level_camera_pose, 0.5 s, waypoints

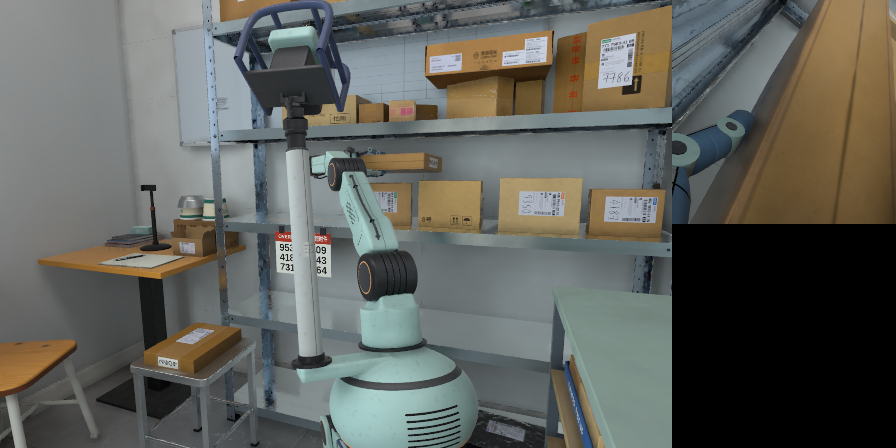R 172 9 1584, 100 -3 -3, 2 99 -11, 87, tips 0 -31 151, 50 37 146, -50 35 146. Base. Camera 1169, 0 15 99, 100 2 0
R543502646600497497502599489087t500500500i500500500m500500500 B500500500

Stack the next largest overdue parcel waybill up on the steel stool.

R543502646600496497504599489072t501537484i485469498m507474500 B405568621
